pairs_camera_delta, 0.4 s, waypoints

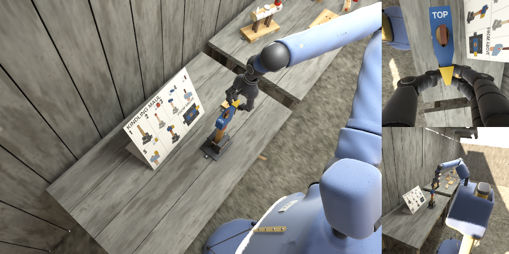R 200 -98 1195, -11 43 89, -65 -71 26, 11, tips 0 -15 175, 15 20 179, -15 18 177. Base. Camera 1296, 6 -47 -88

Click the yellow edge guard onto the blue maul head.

position x=+0 y=-2 z=-3 rotation rx=-0.1 ry=-0.3 rz=-0.1 grip=+6 thumb thumb_x=+0 thumb_y=-4 thumb_z=+0 index index_x=+0 index_y=+3 index_z=+0 middle middle_x=+0 middle_y=+3 middle_z=+0 | base forward=+0 left=+1 turn_left=+0.0
